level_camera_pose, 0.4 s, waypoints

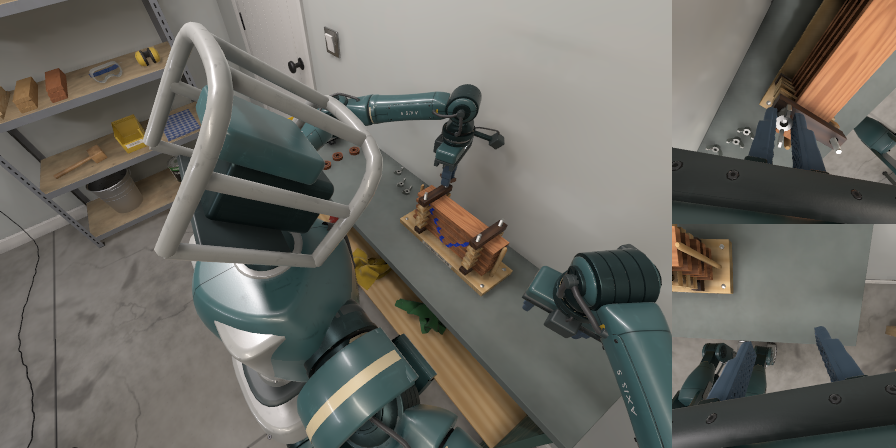R 303 532 211, 18 97 19, 74 0 -67, 64. L 230 574 609, 0 100 0, -60 1 -80, 17. Base. Camera 750, -8 76 64, 99 11 0
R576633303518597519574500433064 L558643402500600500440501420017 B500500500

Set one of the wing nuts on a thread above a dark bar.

L558645402499600499440499420000
